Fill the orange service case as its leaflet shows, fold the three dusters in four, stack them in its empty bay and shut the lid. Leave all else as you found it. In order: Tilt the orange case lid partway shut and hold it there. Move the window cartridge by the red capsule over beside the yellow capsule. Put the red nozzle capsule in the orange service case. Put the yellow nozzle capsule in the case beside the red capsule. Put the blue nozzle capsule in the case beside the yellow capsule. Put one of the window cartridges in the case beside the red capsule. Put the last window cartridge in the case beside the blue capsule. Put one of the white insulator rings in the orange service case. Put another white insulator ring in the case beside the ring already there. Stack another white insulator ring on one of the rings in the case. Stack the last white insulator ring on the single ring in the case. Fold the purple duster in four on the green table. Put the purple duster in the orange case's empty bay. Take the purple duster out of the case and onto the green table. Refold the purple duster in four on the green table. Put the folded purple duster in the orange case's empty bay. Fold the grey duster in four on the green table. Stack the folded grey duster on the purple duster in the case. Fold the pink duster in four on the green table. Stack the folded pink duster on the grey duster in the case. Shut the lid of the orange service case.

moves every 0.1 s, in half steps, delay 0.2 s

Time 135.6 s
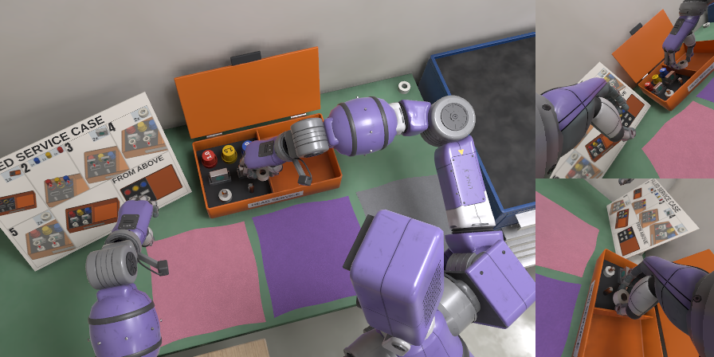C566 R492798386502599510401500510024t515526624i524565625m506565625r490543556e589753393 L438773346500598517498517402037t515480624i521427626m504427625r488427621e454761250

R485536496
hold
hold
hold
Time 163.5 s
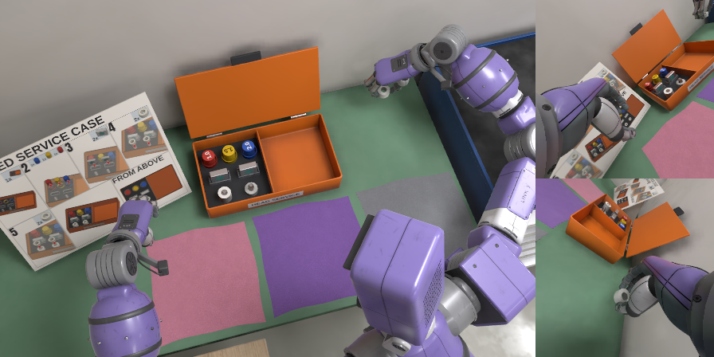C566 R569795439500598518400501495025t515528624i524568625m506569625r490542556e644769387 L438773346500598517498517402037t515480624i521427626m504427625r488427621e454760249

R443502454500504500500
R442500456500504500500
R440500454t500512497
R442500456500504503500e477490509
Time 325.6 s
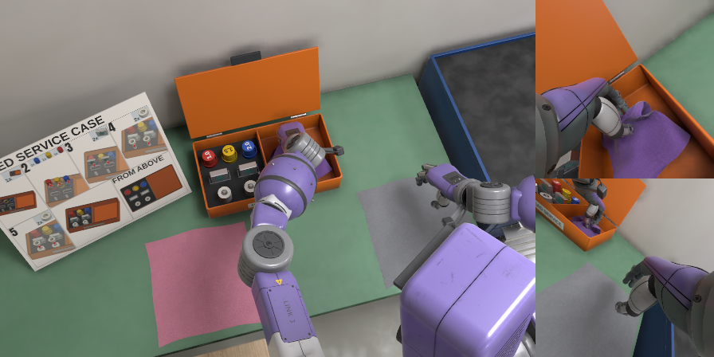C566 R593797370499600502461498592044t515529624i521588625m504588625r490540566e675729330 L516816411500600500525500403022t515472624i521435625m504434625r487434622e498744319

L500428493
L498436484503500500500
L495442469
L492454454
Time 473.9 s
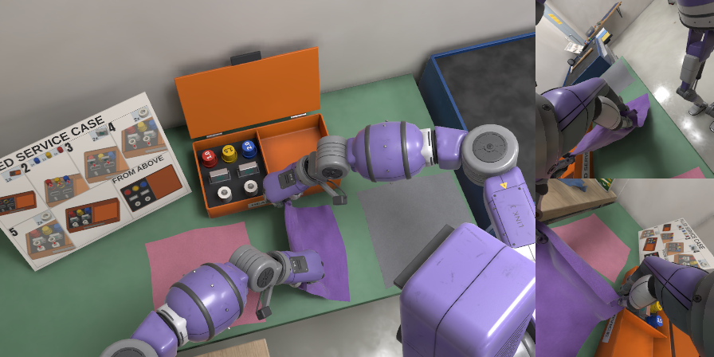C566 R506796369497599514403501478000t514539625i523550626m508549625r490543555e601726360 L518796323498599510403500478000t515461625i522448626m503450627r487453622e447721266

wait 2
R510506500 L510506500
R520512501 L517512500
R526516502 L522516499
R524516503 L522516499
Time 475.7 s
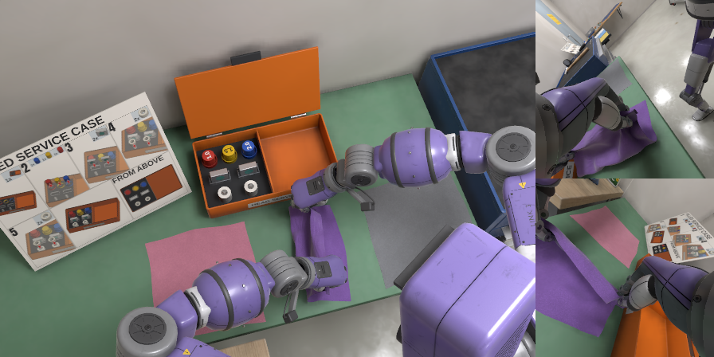C566 R523808369497599514403501478000t514539625i523550626m508549625r490543555e614730361 L532808323500599510403502478000t515461625i522448626m503450627r487453622e452728279

R518524502e512512499 L513524498500500497500
R517522503e509510499 L511520502502500496500
R516526501 L508524501501500494500
R512524504 L508524501501500494500
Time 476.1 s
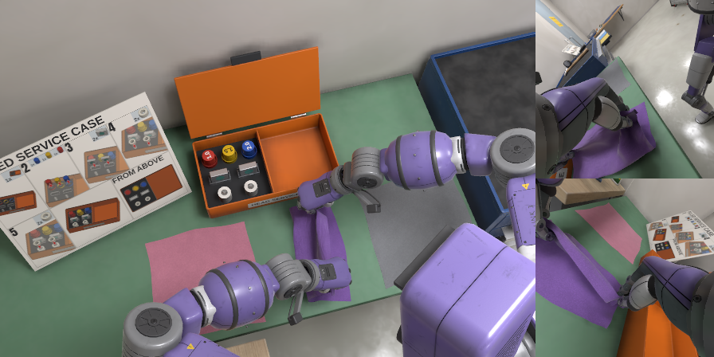C566 R527812370497599514403501478000t514539625i523550626m508549625r490543555e617732361 L535813323502599511403505478000t515461625i522448626m503450627r487453622e453732282

R511526502 L508524501502500496500
R511524502 L507522503502500496500
R507514503 L506512501
L502506499
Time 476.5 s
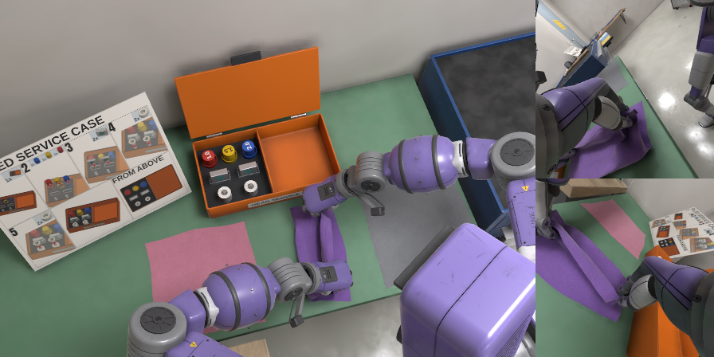C566 R529818370497599514403501478000t514539625i523550626m508549625r490543555e618736360 L536818324506599512403509478000t515461625i522448626m503450627r487453622e454736282

hold
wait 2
R504500499 L504498499
R508498501 L509498499500500497500
R511498502 L512498499
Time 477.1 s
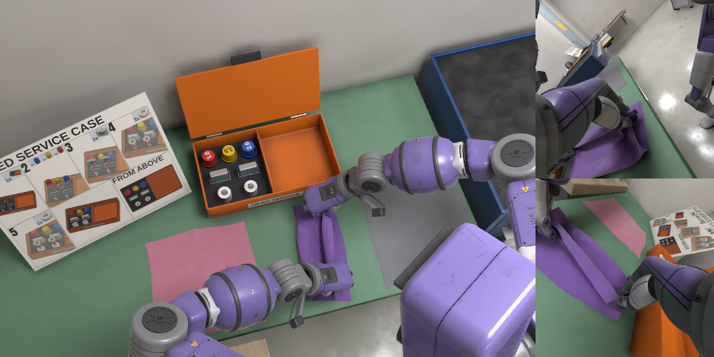C566 R530818370497599514403501478000t514539625i523550626m508549625r490543555e619736360 L537818323506599512403509478000t515461625i522448626m503450627r487453622e454736283

R510498503 L510500497
R507500503 L506500498
hold
hold
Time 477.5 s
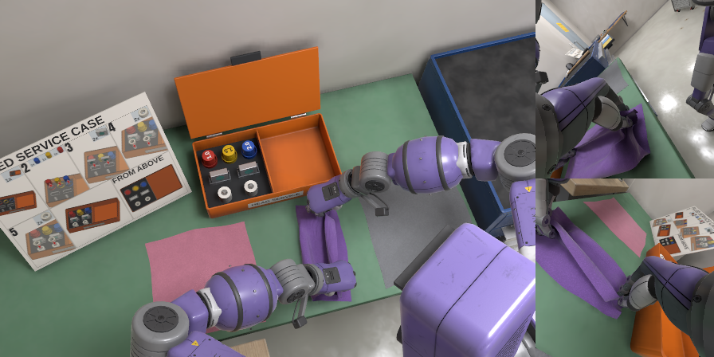C566 R532818371497599514403501478000t514539625i523550626m508549625r490543555e621736360 L539818323508599512403510478000t515461625i522448626m503450627r487453622e454737283

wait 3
Rt502516494i499492497m498494496r500499501 L503500500t501486495i498506497m501504497r500497500
Rt502504498i500503500m499504499r500498505 L506500501t500503499i499490501m501489500r499485502
Rt501492500i500513500m500513500r500498506 L506500501t500521499i499481500m500472501r498472501
Rt500488500i500515501m499515500r500497507 L506498501t500526500i500475500m501473499r499472500
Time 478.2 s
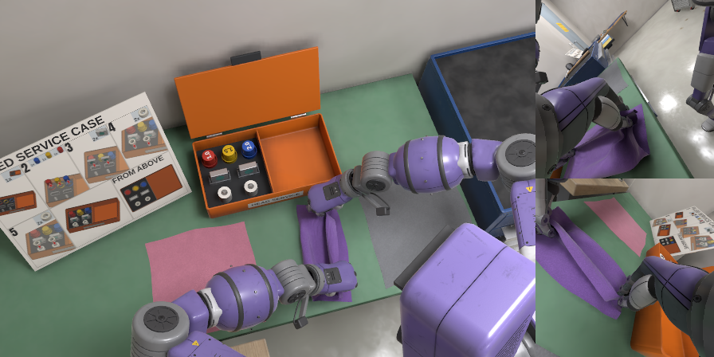C566 R532818371497599514403501478000t514539625i524550626m508550625r490543556e621736360 L539818323508599512403510478000t515461625i521447626m503449627r487451622e455738283

Rt500487500i500517500m499514500r500499506 L507498503i500480499r501482498
Rt500493500i500507499m499507500 L507498503m501493498r502491498
Rt500498500i500502499m500502500 L507500503
Rr500500501 L508500501
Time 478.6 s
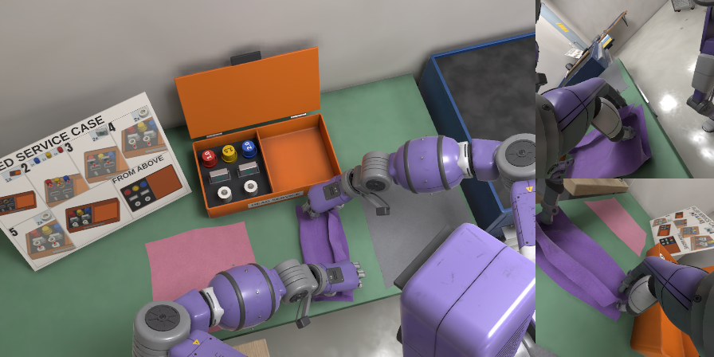C566 R532818371497599514403501478023t515528624i524567626m506566625r490540564e621736360 L541818323508599512403510478048t515485625i521422626m504421626r486421622e455738284

L508498501
R500498500 L507498503
R500496500 L506498501
R500494500 L506500501
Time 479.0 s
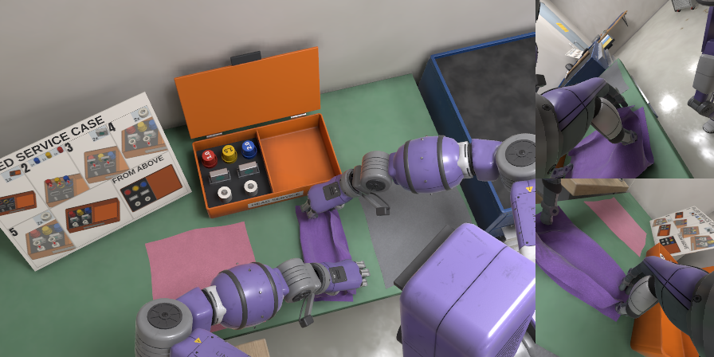C566 R532818371497599514403501478025t515527624i524567625m507567625r490540566e621736360 L542818324508599512403510478052t515487625i521420625m504420625r487419621e456739285

R500494500 L507500500
R500494500 L507498503
R500492500 L507498503
R500490500 L507498503
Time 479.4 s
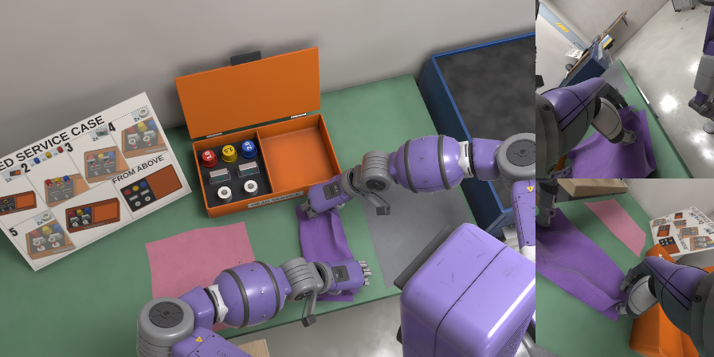C566 R532817371497599514403501478025t515527624i524567625m507567625r490540566e621735360 L544817324507599512403510478052t515487625i521420625m504420625r487419621e456740286

R500488500 L508500501
R500488500 L507498503
R498492501
hold
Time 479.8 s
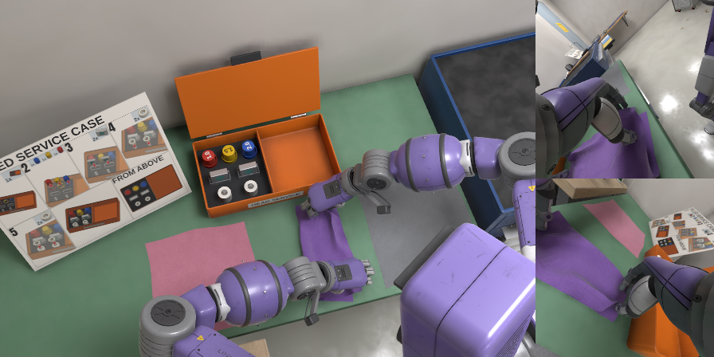C566 R532815371497599514403501478025t515527624i524567625m507567625r490540566e622734360 L545817325508599512403510478052t515487625i521420625m504420625r487419621e457741287

R500500500 L500500500
hold
R502496499t500497500i500503500m500503500 L502496499t500501500i500499500m500499500r500499500
R504476499497504500500t500491500i500509500m500509500 L502474503497492500500
R508454501494510499500t500489500i500511500m500511500e514466500 L500454507496484501500
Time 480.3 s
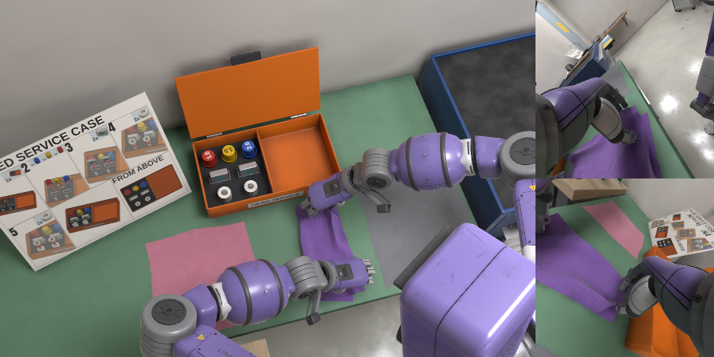C566 R532814371497599514403501478025t515527624i524567625m507567625r490540566e622734360 L545817325508599512403510478052t515487625i521420625m504420625r487419621e457741287

R518448502494516499500e523456498 L495456511496478501500
R530454501494522499500e534460496 L489468513496472501500
R538464502493524500500e541468493 L485480513496468501500
R540470504494526502500 L483484514497468500500
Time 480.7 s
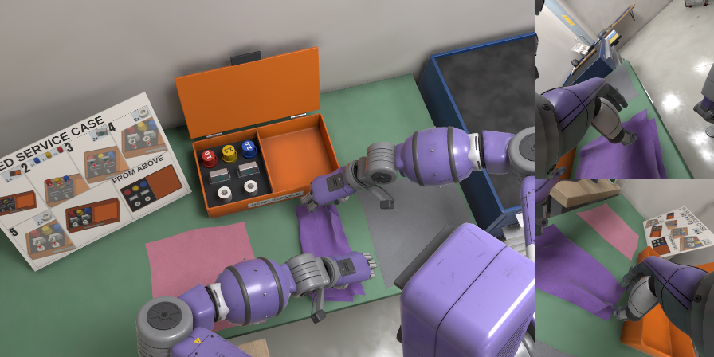C566 R535805371499599511401500486046t515517624i524578625m507578625r490540566e627726360 L545809326506599510407509466053t515487625i521419625m504419625r487418621e455740284

R542476504496528501500 L483486514496468498500
R543480502496528501500 L483486514496468501500
R546480502496528501500 L483486514496468501500
R546482502496528501500 L483486514497470500500
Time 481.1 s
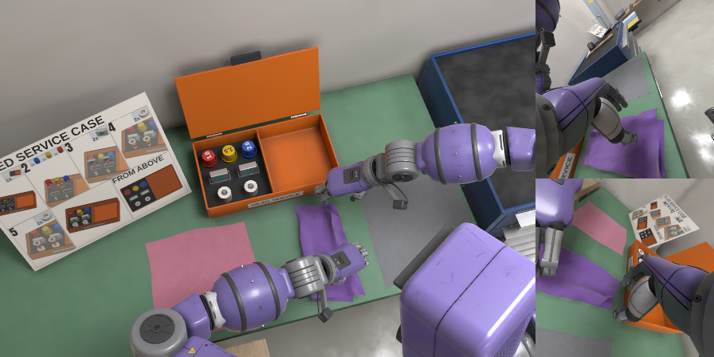C566 R543799371500600508400499506047t515516624i524578625m507578625r490540566e636721357 L541806329504600508417508444053t515488625i521419625m504419625r487418621e454742280

R546484502494528499500 L483488514497470500500
R542484504494528499500 L483488514497470500500e500502497
R544484503496528501500 L483488514497468500500
R543484502497528500500 L485490513497468500500
